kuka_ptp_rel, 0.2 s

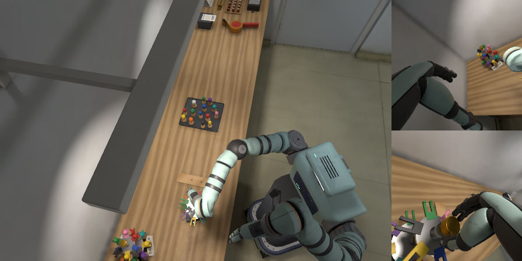R joints 119 32 -103 60 139 -129 171, 609 -142 259, 0 0 -100, 17 -98 0, 40, tips 12 13 104, 18 66 105, 3 65 105. L joints 151 45 -83 49 149 -131 85, 487 113 641, 0 0 -100, -100 0 0, 81, tips 13 10 103, 18 -89 104, 3 -90 105. Torso joints 222. Base. Camera 626 193 1498, -10 -49 -87, -95 30 -6

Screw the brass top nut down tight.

R: PTP_REL {A1 -1.34, A2 4.23, A3 4.19, A4 7.59, A5 -8.69, A6 4.23, A7 -7.57}
R: GRIP(39.6)
R: SET_middle({middle_x 1.0, middle_y -0.1, middle_z 0.0})
L: PTP_REL {A1 0.08, A2 -0.11, A3 -0.03, A4 -0.06, A5 0.05, A6 -0.05, A7 0.08}
